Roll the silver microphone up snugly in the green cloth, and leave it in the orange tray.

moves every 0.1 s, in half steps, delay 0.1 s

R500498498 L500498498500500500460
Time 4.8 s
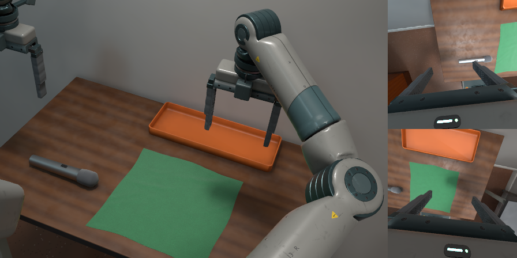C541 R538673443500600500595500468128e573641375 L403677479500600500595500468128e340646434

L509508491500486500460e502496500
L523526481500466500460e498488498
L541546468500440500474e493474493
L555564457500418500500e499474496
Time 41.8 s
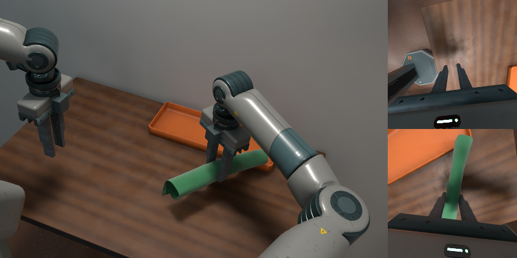C541 R530712449498600502559503419039e573660376 L433692442500600500539500592028e355597421

R490494608518578503500
R492494608518578503500
R492494608520578501500
R495492606521578497500
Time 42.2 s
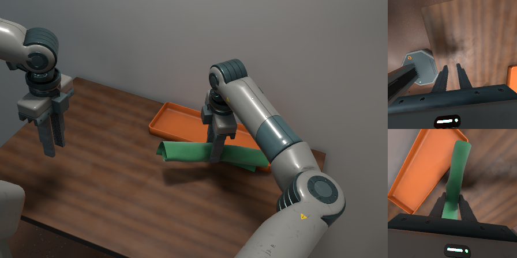C541 R528711468498599512514512402039e564660384 L433692442500600500539500592028e355597421

R495492600523572495500
R495492586521564495500
R498492558517544496500
R499494532
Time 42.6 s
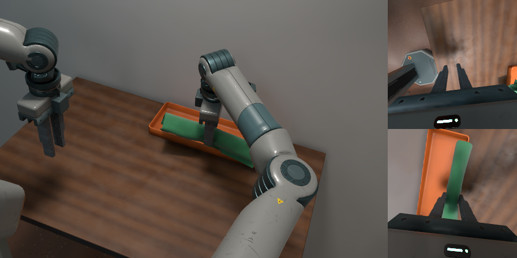C541 R528711485506598521475522406039e553658391 L433692442500600500539500592028e355597421

hold
hold
hold
hold
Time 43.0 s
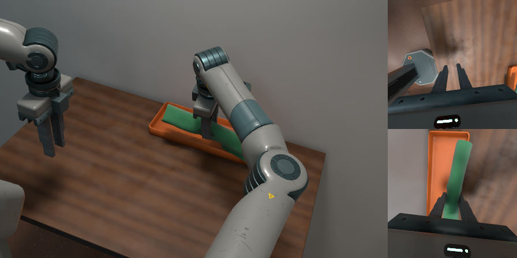C541 R527711489510597524466526410039e550658393 L433692442500600500539500592028e355597421

R504512511
R510530526
R517544539
R518548545
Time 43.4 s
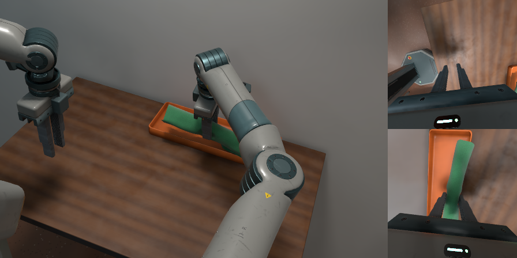C541 R528712491509597524466526410039e548658394 L433692442500600500539500592028e355597421

R516542541
R513534532
R512528526
R511526524
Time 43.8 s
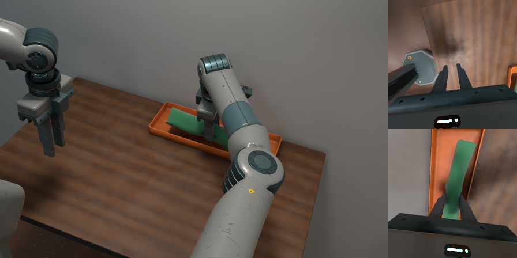C541 R531720498509597524466525410039e540661397 L433693442500600500539500592028e355597421

R511526522
R509526522
R506518515
hold
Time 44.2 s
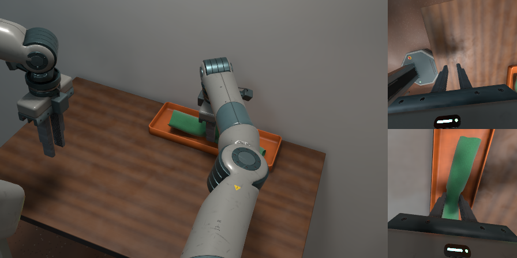C541 R532725502509597524466526410039e533662400 L433692442500600500539500592028e355597421

hold
hold
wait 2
R501496494
R501498494500500500523
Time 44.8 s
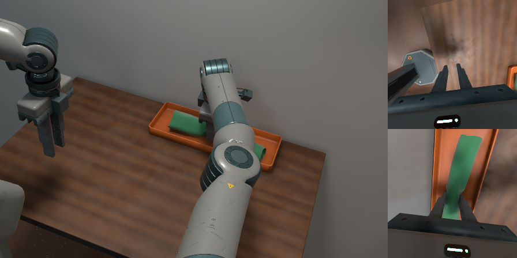C541 R533726503510597524466526410039e530662401 L433692442500600500539500592028e355597421

hold
R501496494
hold
hold
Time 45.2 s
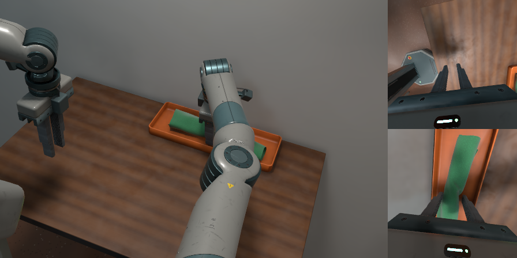C541 R533726503510597524466526410062e530662401 L433692442500600500539500592028e355597421

R501496494
R499490494
R498468488
R495444481
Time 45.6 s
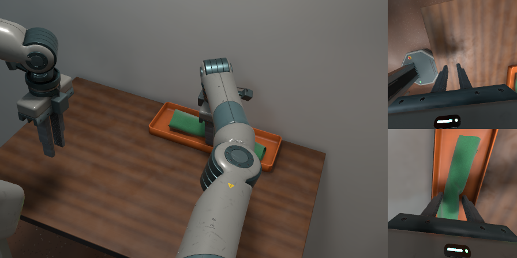C541 R533725503510597524466526410062e530662401 L433692442500600500539500592028e355597421

R496420471
R500406460
R515406442
R531416424
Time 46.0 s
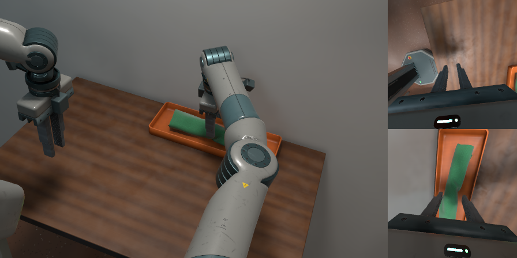C541 R532716500510596524466526410062e537658399 L433692442500600500539500592028e355597421

R548428406
R560436396
R565440388
R567442389
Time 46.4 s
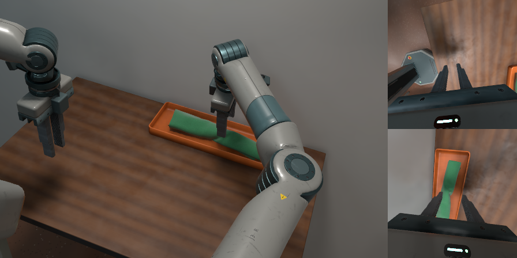C541 R539702486510596525466527410062e555653390 L433692442500600500539500592028e355597421

R559448398
R551456413
R533472440
hold
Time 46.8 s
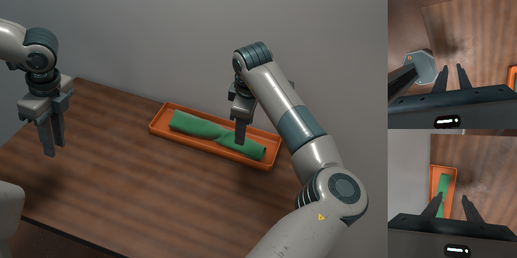C541 R548695470510596525466527410062e571651378 L433692442500600500539500592028e355597421

hold
hold
hold
hold
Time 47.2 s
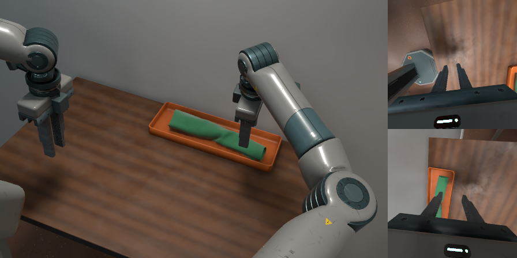C541 R550694468510597524466526410062e574651375 L433692442500600500539500592028e355597421

hold
hold
R500498498
hold
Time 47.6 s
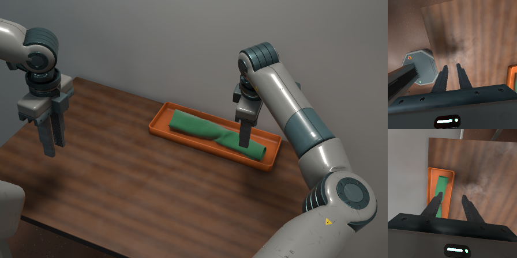C541 R550694468510597524466526410062e574651375 L433692442500600500539500592028e355597421

hold
hold
hold
hold
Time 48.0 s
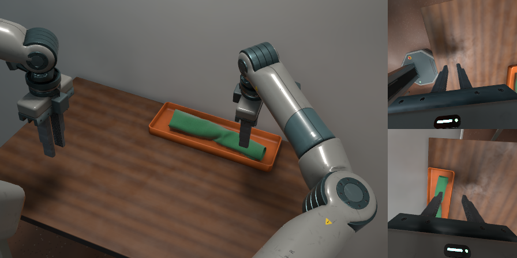C541 R550694468510597524466526410062e574651375 L433692442500600500539500592028e355597421

done
